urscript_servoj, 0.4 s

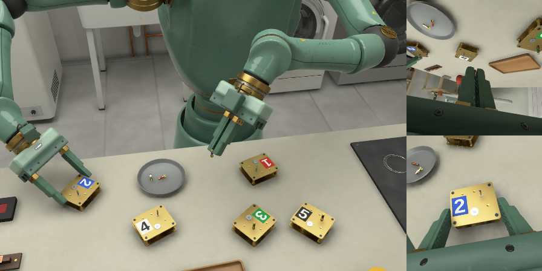R joints 83 95 -96 94 -44 50 -102, 464 -473 824, 51 57 -65, 75 -66 0, 69. L joints 89 2 -76 91 76 -75 -131, 534 -180 928, 35 -60 -72, 86 51 0, 3. Torso joints 216. Camera 1077 -355 1478, -71 19 -67, 26 97 0
servoj([1.4462, 1.6663, -1.6827, 1.6387, -0.7626, 0.8734, -1.7767]) # right
rq_move(94) # right
servoj([1.5528, 0.0340, -1.3315, 1.5854, 1.3232, -1.3004, -2.2840]) # left
rq_move(247) # left
set_torso([0.216])

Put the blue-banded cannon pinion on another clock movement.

servoj([1.4497, 1.6819, -1.6559, 1.6699, -0.8004, 0.8757, -1.7264]) # right
rq_move(117) # right
servoj([1.5571, 0.0283, -1.3347, 1.5805, 1.3256, -1.3078, -2.2828]) # left
rq_move(255) # left
